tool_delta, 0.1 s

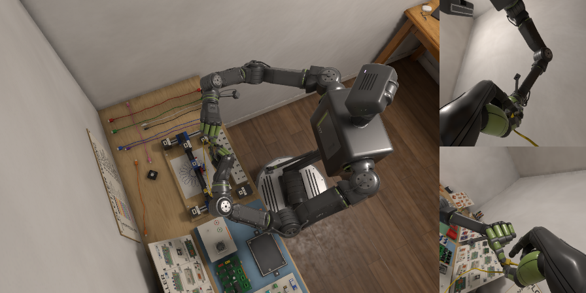R 1 1027 444, -16 66 -73, 19 -71 -68, 8, tips 16 31 124, 15 63 126, 6 45 71, -10 40 63, -22 39 58. L 9 1041 427, -56 12 82, -74 38 -56, 0, tips 15 -37 124, 16 -57 126, 6 -45 63, -10 -42 56, -22 -42 51. Base. Camera 1424, 3 92 38, 100 -3 0

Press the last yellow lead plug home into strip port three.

R492501498500511499499t500500500i500499500m500500502r500500502l500500501 L500500500t501489496i502511496m500500500r500498499l501501500 B500500500
